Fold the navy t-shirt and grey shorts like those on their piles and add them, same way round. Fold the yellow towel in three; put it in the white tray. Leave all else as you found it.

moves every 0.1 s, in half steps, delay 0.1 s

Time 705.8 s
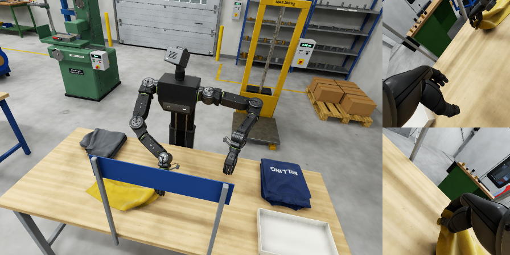C536 R479765451499599486488486402000t514539601i518551605m504551605r489547602l477548592e432705534 L572734476507599512545486588056t513495605i518426605m503427606r490426602l477425592e617671555

B477533500
B472541500
B468547500
B465552500
B462556501
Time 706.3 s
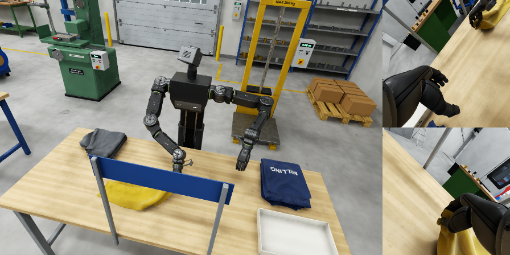C536 R504765462499599486488486402000t514539601i518551605m504551605r489547602l477548592e455705544 L596734486507599512545486588056t513495605i518426605m503427606r490426602l477425592e641671565

B460558501
B459559500
B460559500
B461558500
B463554500
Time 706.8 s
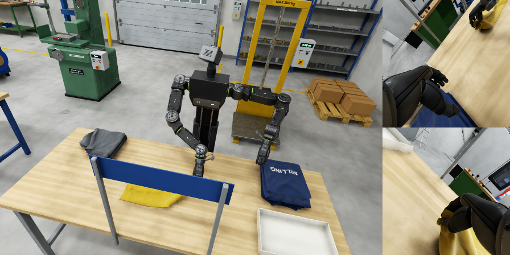C536 R538765475499599486488486402000t514539601i518551605m504551605r489547602l477548592e489705557 L631734501507599512544486589056t513495605i518426605m503427606r490426602l477425592e674671579

B466550500
B470544501
B475537500
B480529500
B486521500
